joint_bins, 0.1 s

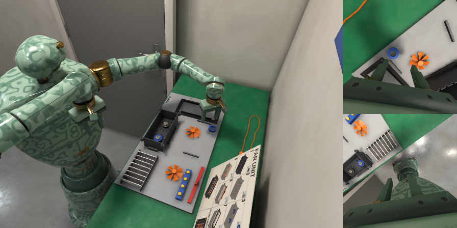R joints 132 9 -86 108 -91 107 -111, 312 30 293, 1 1 -100, -4 -100 -1, 40. L joints 105 65 -101 69 -117 104 -59, 524 517 103, -1 -1 -100, -51 -86 1, 60. Torso joints 293. Camera 887 -198 918, -46 53 -71, 76 65 -1

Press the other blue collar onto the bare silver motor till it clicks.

128 128 128 128 128 128 128 92 121 124 129 119 132 121 126 140 128
